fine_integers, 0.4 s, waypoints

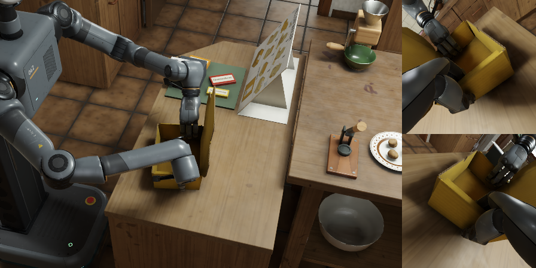R 626 -137 821, 4 0 -100, -21 98 -1, 14, tips 17 37 124, 25 68 123, 6 68 125, -14 67 121. L 586 89 837, 6 -1 -100, -19 98 -2, 3, tips 16 -39 121, 25 -59 123, 6 -59 123, -14 -60 120. Base. Camera 861 -1196 2179, -12 69 -72, 98 21 4
62648,-13709,82124,-3207,30811,-141,1435,1661,3714,12372,2548,6819,12340,560,6780,12490,-1438,6703,12072,58620,8861,83737,-2970,30726,-282,315,1628,-3936,12093,2459,-5867,12322,560,-5937,12316,-1376,-6012,12014,0,0,0

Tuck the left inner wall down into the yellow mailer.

62855,-13693,82016,-3209,30837,-138,1984,1663,3488,12324,2559,7337,12397,560,7309,12503,-1445,7184,12076,58614,8919,82400,-2981,30859,-150,0,1840,-4850,11856,2410,-5230,12168,560,-5698,12254,-1377,-5911,12010,0,1,-2
